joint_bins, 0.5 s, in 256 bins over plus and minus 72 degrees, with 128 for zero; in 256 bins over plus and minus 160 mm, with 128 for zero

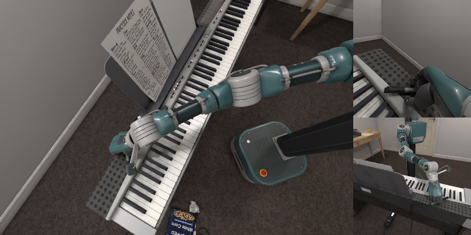R joints 68 15 -40 38 29 -58 45, 815 -185 15, 12 24 -96, 89 -45 0, 20, tips 15 23 125, 15 71 125, 6 44 74, -10 40 66, -22 39 60. Torso joints 555. Camera 629 -68 623, -6 -32 -95, -95 31 -4

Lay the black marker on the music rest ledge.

128 128 128 129 128 127 128 31 128 133 128 128 125 128 128 128 128 128 128 128 128 128 128 128
